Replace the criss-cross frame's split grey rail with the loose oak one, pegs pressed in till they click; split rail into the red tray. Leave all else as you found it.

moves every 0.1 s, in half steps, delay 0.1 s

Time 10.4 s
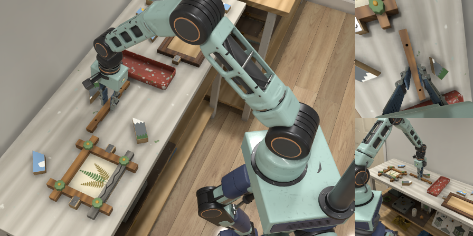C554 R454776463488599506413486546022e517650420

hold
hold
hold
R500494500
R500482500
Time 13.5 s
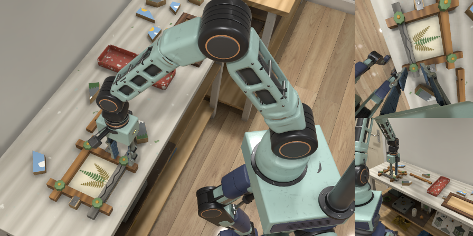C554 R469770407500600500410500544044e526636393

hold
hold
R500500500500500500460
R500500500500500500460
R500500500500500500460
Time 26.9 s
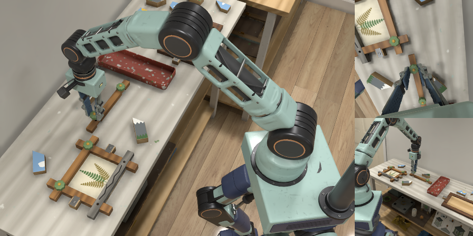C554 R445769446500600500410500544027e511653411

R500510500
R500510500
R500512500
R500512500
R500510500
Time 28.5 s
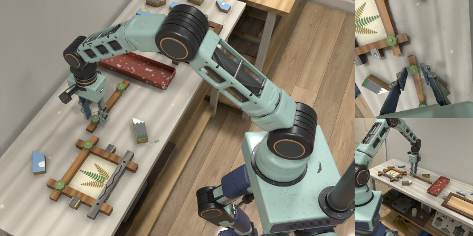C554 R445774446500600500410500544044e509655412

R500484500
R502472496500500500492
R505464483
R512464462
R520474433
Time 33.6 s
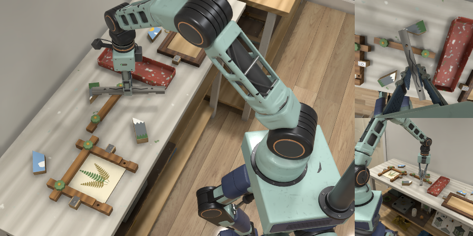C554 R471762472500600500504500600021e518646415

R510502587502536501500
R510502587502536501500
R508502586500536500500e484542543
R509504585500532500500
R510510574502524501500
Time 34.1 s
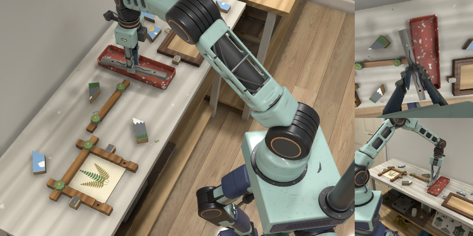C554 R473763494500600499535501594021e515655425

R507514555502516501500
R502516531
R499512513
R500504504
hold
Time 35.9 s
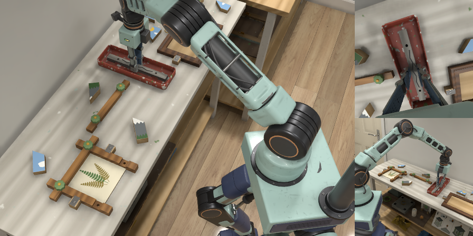C554 R475776505500600500544500590021e512667435

hold
R500500500500500500513
hold
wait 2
R500496500
R500484500
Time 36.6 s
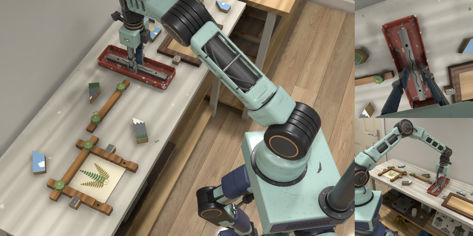C554 R475776505500600500544500590034e512667435

R497468497
R494456489500498500500
R490456478500490500503
R486470472500476500500
R485484469500466500500
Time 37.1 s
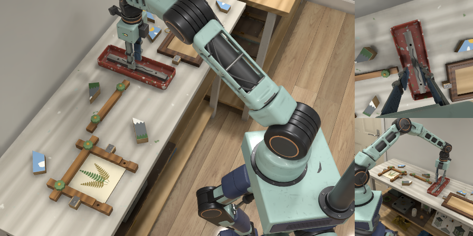C554 R473766501499600500538500592036e514660431

R484492467498464499500
R484496467500462500500
R484498467500462500500
R484498467500462500500
R484498467500462500500
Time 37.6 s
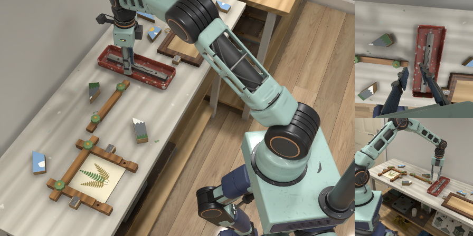C554 R469765492500600500504500600037e515656427

R484500467500460500500
R482502466500462500500
R484500467500462500500
R485498465500462500500
R484500467500462500500
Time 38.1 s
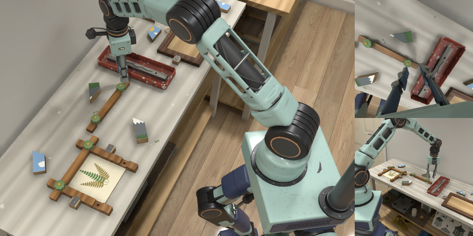C554 R464765483500600500467500594037e516653424

R482500466500462500500
R484500467500462500500
R484500467497462501500
R486500468498464499500e497496488
R484500467500462500500
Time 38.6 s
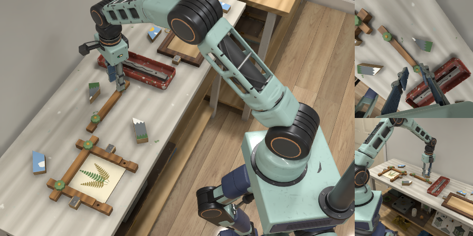C554 R460765474500600500435500576037e516652421

R482500466500462500500
R484500467500462500500
R485502469500468500500
R486504472499478502500
R491510481499486502500
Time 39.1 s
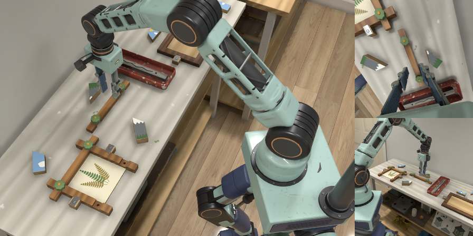C554 R455765465500600500414500551037e515651419

R495516491
R499518497
hold
hold
hold
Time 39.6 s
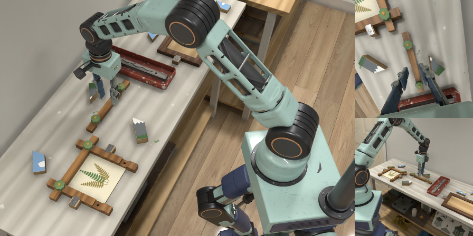C554 R454768463500600500412500547037e515652419

R500512500
R498524499
R498532499
R499532502
R499528502
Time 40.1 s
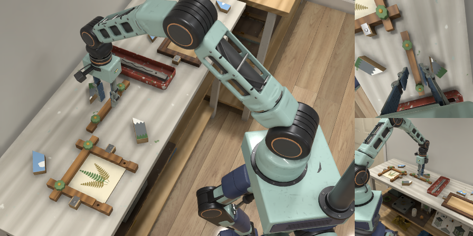C554 R454773463500600500412500547037e513655420

R500520500
R500510500
hold
hold
hold
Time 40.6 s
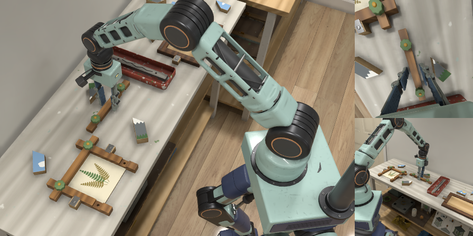C554 R454777463500600500412500547037e512656421

R501500498501500498463
hold
hold
R499500502
hold
hold
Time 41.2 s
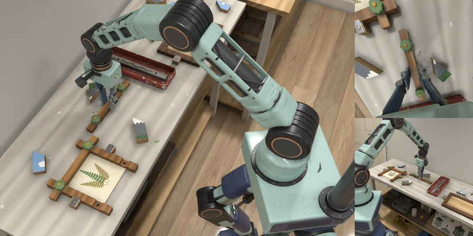C554 R454777463500600500412500547021e511656421

R500494500
R500484500
R501470498
R502456496
R502452481
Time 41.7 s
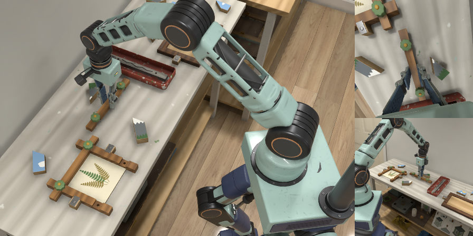C554 R454774463500600500412500547021e513654420

R506456457
R509470430
R510484411500498500500
R511496400
R511498394498498499500
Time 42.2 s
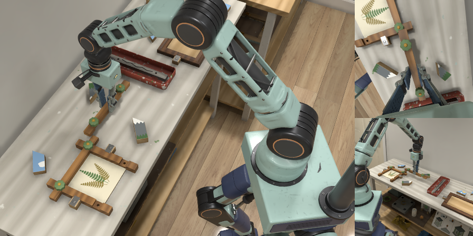C554 R455764449500600500412499547021e518645411

R511500398e514478447
R513500399498498499500
R512500396
R512498396501498498500
R512500396
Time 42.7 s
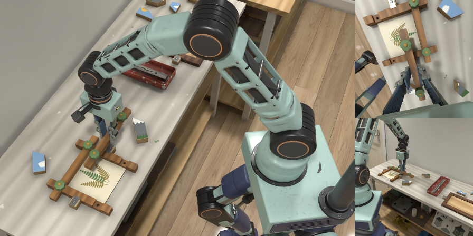C554 R458764417500600500411500545021e523638395

R513502399498498499500
R512508407498498499500
R508516421
R507522444
R503522473
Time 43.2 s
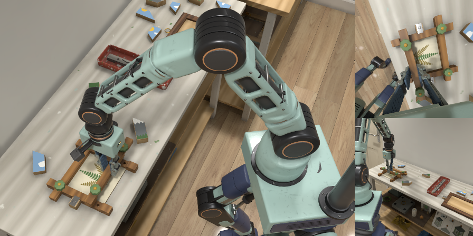C554 R461767392500600500410500544021e525637385

R501516492
R500506500
hold
hold
R500500500
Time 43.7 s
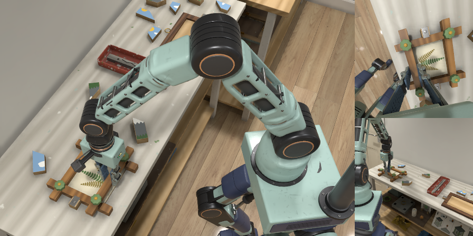C554 R461769390500600500410500544021e523638385

R500502500
R500508500
R500510500
R500510500
R500512500
R500512500
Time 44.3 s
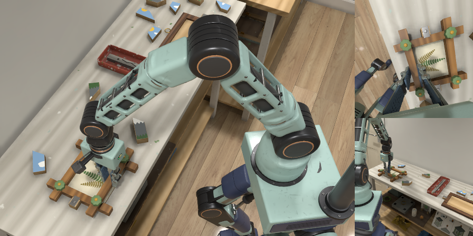C554 R461772390500600500410500544021e522638385

R500510500
R500510500
R500512500
R500512500502500501500
R500510500
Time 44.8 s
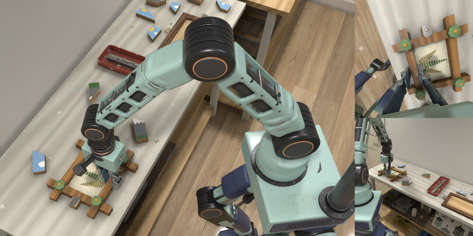C554 R461775390500600500410500544021e520640385

R500506500
hold
hold
R500500500
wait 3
R500500500500500500511
R500502500
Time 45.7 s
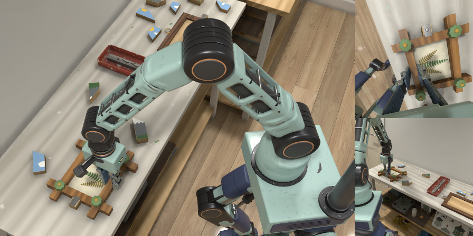C554 R461776390500600500410500544022e520640385

hold
hold
R500496500
R500484500
R500468504500500500480
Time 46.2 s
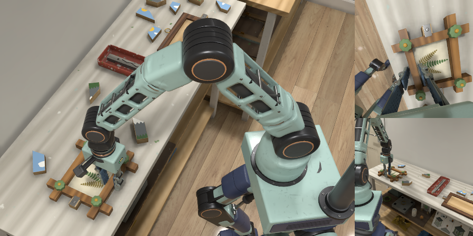C554 R461774390500600500410500544032e521640385

R504452511
R512450527
R526464550
R532484566
R530500563
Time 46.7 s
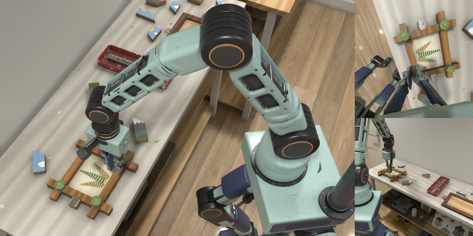C554 R466764400500600500410500544012e529634390

R521508548
R512516527
R506520511
R502522501
R500522500
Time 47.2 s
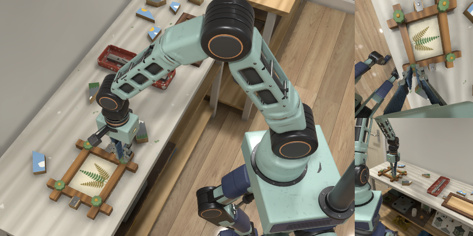C554 R470768407500600500410500544012e528634393

R500522500
R500524500
R500528500
R502528501
hold
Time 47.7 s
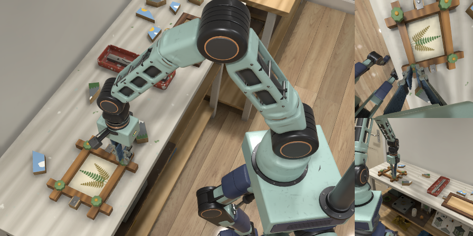C554 R470770407499600500410499544012e527635393

hold
R500516500500500500503
R500502500
R498484495
R494468484
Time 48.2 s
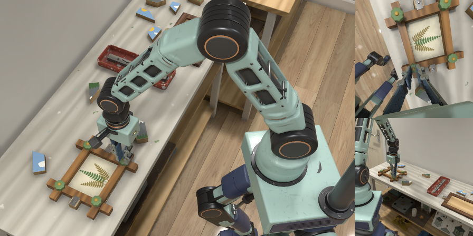C554 R469769407500600500410500544016e528635393

R481468459
R469480435
R461492418
R459498413
R459502413
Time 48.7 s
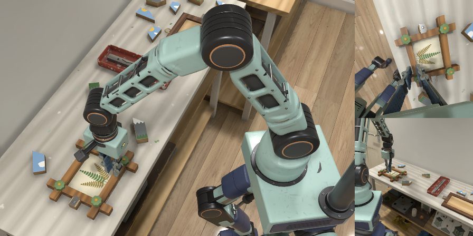C554 R461764389500600500410499544016e527635385

R461502418
R468504434
R477510453
R487516475498500499500e484514482
R495518491
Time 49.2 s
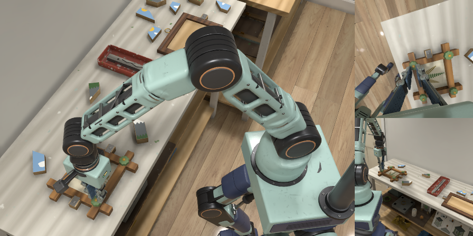C554 R453766374500600500410500544016e521640378

R500520500
R500520500
R500522500
R500522500
R500526500
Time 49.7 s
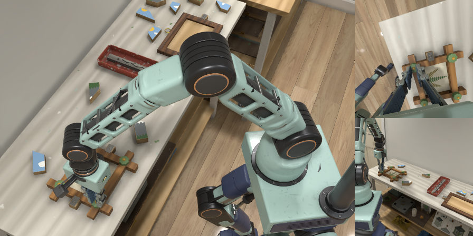C554 R453770374500600500410500544016e519642378

R500526500
hold
hold
R501516498
R501504498501500498540
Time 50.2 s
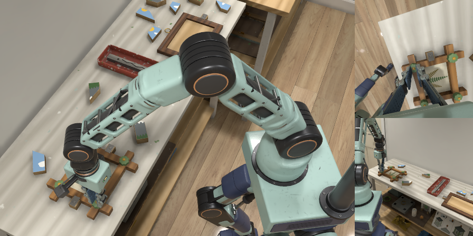C554 R453770374500600500410500544016e519642378

R501478498500500500540
R504450500502498501540
R516428503502498501540
R526426505500500500530
R533436505
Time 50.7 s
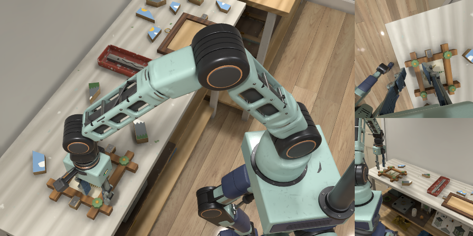C554 R457756374499600500410499544068e528635379

R531454505
R523472503
R514482502
hold
R502498501
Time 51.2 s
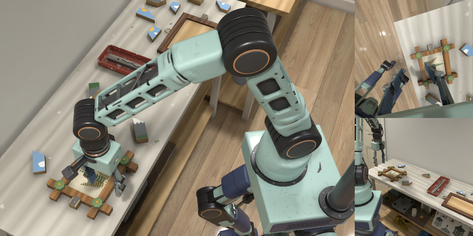C554 R462749374500600500410500544070e536630381

hold
hold
hold
hold
hold
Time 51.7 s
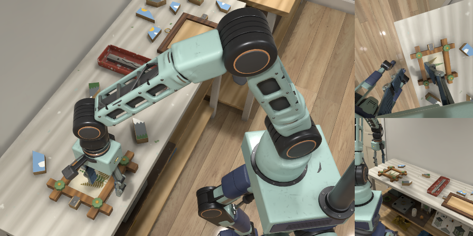C554 R462749375500600500410500544070e535630381

hold
hold
hold
hold
hold
